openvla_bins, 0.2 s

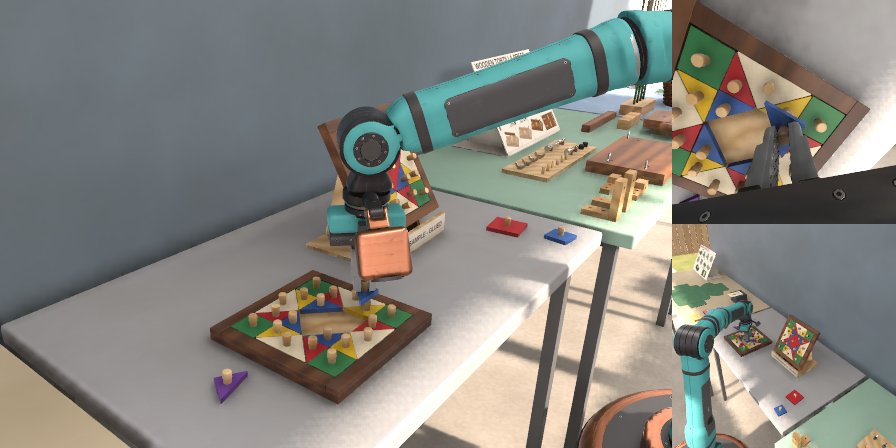R 44 89 945, 0 92 39, 99 -4 9, 12. Base. Camera 526, 1 -92 -39

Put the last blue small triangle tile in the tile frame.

122 133 122 128 128 128 1 128 128 128
